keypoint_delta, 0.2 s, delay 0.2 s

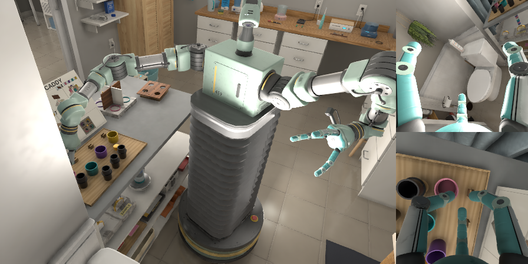R -497 818 775, -25 93 -27, -72 1 69, 30, tips 0 -23 147, 20 12 147, -20 12 147. L 383 577 650, -93 21 -31, -25 29 93, 142, tips 0 82 147, 71 -41 147, -71 -41 147. Base. Camera 897, 3 63 78, 100 -5 0

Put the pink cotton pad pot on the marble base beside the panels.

R500506493495500503500499496t500499500i500500500m500500499 L500500501500500500500499500 B500500500
